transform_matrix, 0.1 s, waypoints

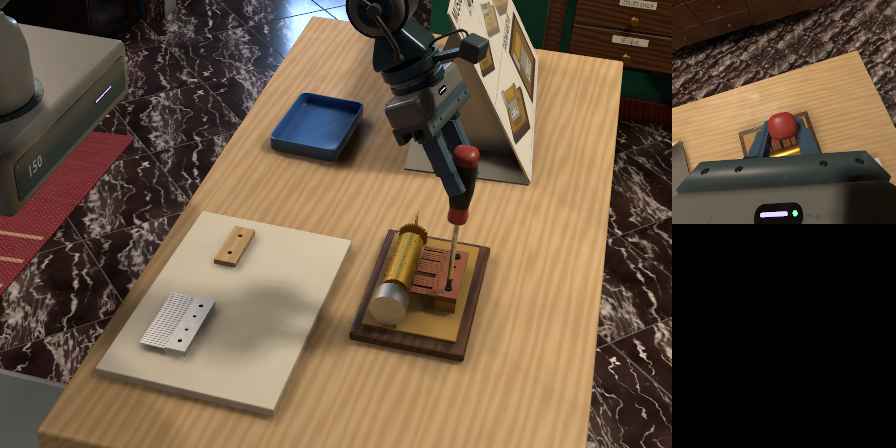R 706 -27 213, 50 -12 -86, -21 -98 1, 33. Base. Camera 824 -1094 898, -20 79 -58, 96 27 4
matrix: 0.837 -0.214 0.503 0.706 -0.180 -0.977 -0.115 -0.027 0.516 0.006 -0.856 0.213; gripper: 0.033
base: 0.000 0.000 0.000

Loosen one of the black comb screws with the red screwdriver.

matrix: 0.852 -0.117 0.510 0.705 -0.097 -0.993 -0.066 -0.027 0.515 0.006 -0.857 0.206; gripper: 0.000
base: 0.000 0.000 -0.001
